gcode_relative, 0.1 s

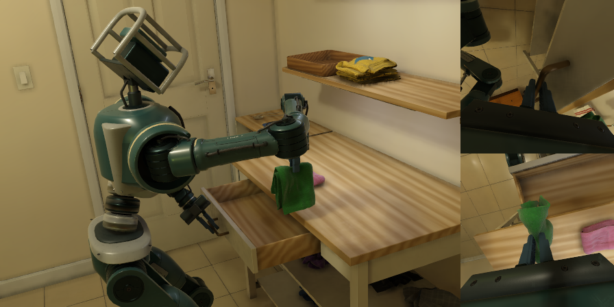R 474 -89 960, -1 4 -100, 0 100 4, 10. L 250 133 698, 50 -48 -72, 82 -1 57, 10. Base. Camera -151 -1356 1524, 30 89 -33, 93 -34 -9

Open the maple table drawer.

T1 G91 G1 X0.0 Y0.0 Z0.0 A0.0 B0.0 C0.0 S5.3
T2 G91 G1 X0.0 Y0.0 Z0.0 A0.0 B0.0 C0.0 S4.9
